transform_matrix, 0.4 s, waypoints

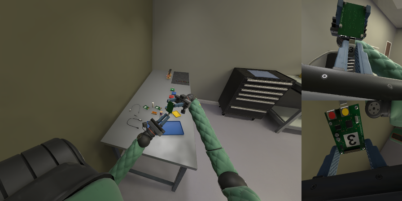R 624 184 404, -87 41 26, -42 -91 2, 49. L 585 194 318, 79 -37 50, -42 -91 -1, 14. Camera 136 48 785, 69 41 -59, 51 -86 0
right matrix: -0.247 -0.419 -0.874 0.624 0.088 -0.908 0.410 0.184 -0.965 0.024 0.261 0.404; gripper: 0.049
left matrix: -0.455 -0.420 0.785 0.585 0.197 -0.908 -0.371 0.194 0.868 -0.014 0.496 0.318; gripper: 0.014

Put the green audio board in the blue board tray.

right gripper: 0.039
left matrix: -0.452 -0.412 0.791 0.586 0.188 -0.911 -0.367 0.194 0.872 -0.017 0.489 0.321; gripper: 0.000
